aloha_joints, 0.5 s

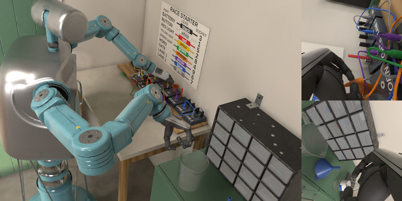R joints 126 68 -111 126 56 -85 43, 477 -370 296, 4 -50 -87, 100 9 0, 12, tips 17 28 107, 17 66 108, 7 43 74. L joints 99 52 -130 84 -29 -17 92, 653 350 108, 59 27 -76, -66 70 -27, 1, tips 18 -34 107, 19 -56 108, 6 -44 63. Torso joints 315. Base. Camera 174 -1029 994, 22 79 -58, 98 -20 9
[1.730, 0.907, -2.263, 1.459, -0.502, -0.294, 1.609, 0.01, 0.018, -0.034, 0.107, 0.019, -0.056, 0.108, 0.006, -0.044, 0.063, 2.197, 1.191, -1.933, 2.205, 0.979, -1.490, 0.748, 0.13, 0.017, 0.028, 0.107, 0.017, 0.066, 0.108, 0.007, 0.043, 0.074, 0.315, 0.000, 0.000, 0.000]

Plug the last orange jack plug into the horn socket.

[1.647, 0.923, -2.174, 1.451, -0.706, -0.292, 1.419, 0.00, 0.019, -0.039, 0.105, 0.020, -0.051, 0.106, 0.006, -0.045, 0.063, 2.199, 1.191, -1.931, 2.206, 0.981, -1.492, 0.747, 0.13, 0.017, 0.028, 0.107, 0.017, 0.067, 0.108, 0.007, 0.043, 0.074, 0.314, 0.000, 0.000, 0.000]
